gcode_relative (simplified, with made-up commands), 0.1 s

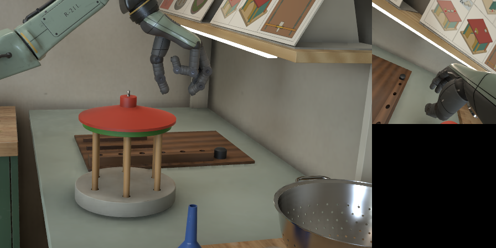R 658 -149 210, 5 -1 -100, 79 -61 5, 40, tips 19 26 149, 31 86 150, 8 86 149, -13 49 80. Base. Camera -92 -1070 436, 62 74 -25, 77 -63 5

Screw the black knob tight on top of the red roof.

G91 G1 X0.4 Y-0.3 Z0.0 A0.0 B0.0 C0.0 S40.6
